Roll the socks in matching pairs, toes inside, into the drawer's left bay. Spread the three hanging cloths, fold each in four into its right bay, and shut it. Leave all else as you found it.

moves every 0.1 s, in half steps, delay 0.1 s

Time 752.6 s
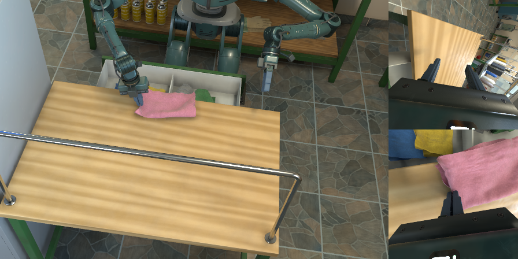C553 R468858543521598499598479497002e426796612 L589825537491565424493424436060e657804616

R504484502501500508500
R506482499501500506500
R506484501501500506500
R504486502501500506500
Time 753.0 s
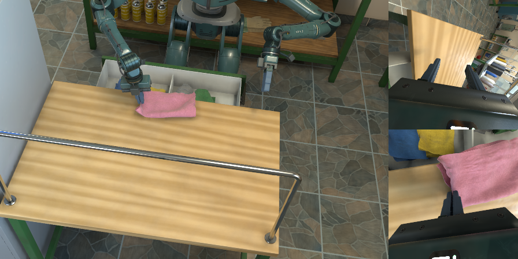C553 R469855543516599500599484496002e427794610 L589825537491565424493424436060e657804616

R502490500
hold
hold
hold
R502496500500500502500
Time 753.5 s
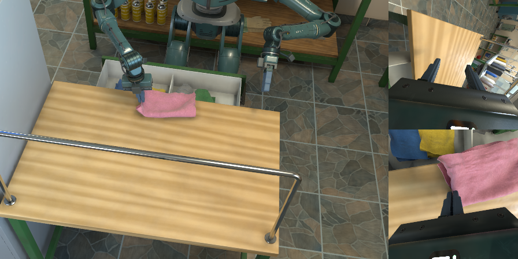C553 R469853543514599500599487497002e428793610 L589825537491565424493424436060e657804616

R506490501
R514482500500500504500
R518476500499500506500
R524472499499498508500
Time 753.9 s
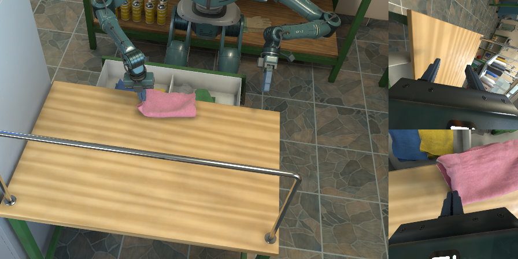C553 R471851543511599500599489496002e428792609 L589825537491565424493424436060e657804616

R526472499501498506500
R526476499501500506500
R526478499499500508500
R528482501499500508500
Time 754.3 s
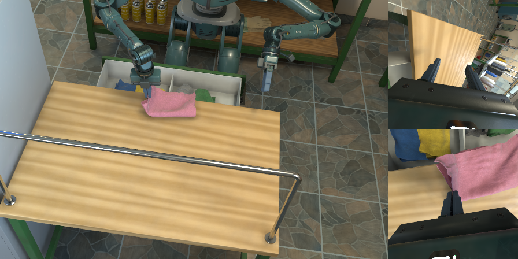C553 R476845543506600500600494497002e431789606 L589825537491565424493424436060e657804616

R528484499501500508500
R530486499501498508500
R530486501499498510500
R532488502499500510500e524482483
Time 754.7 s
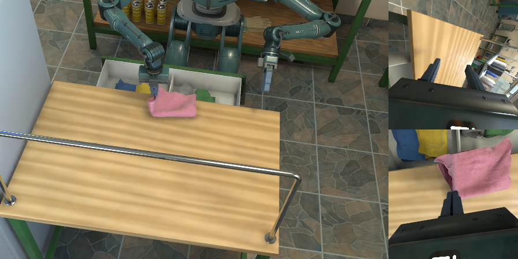C553 R482842543500600500600500498002e436787603 L589825537491565424493424436060e657804616

R534488500501500510500
R534490500501498510500
R536492500501498512500
R534494502499500512500
